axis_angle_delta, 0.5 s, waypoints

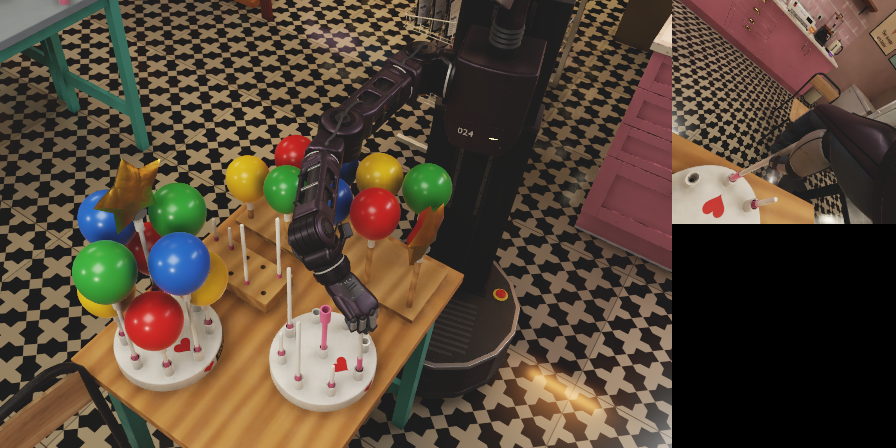R 657 -97 213, 2 9 -100, 37 92 9, 2, tips 13 29 105, 20 44 105, 5 45 105, -8 34 54, -18 33 49. Base. Camera 1314 43 1204, -65 -20 -74, -34 94 4

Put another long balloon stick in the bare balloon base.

position: 0.2 0.5 -1.2; rotation: -0.99 0.13 0.01 2.0; gripper: 0.0; thumb: 0.0 0.2 0.0; index: 0.0 -0.1 0.1; middle: 0.0 0.0 -0.1; ring: 0.0 0.0 0.0; little: 0.0 0.0 0.0
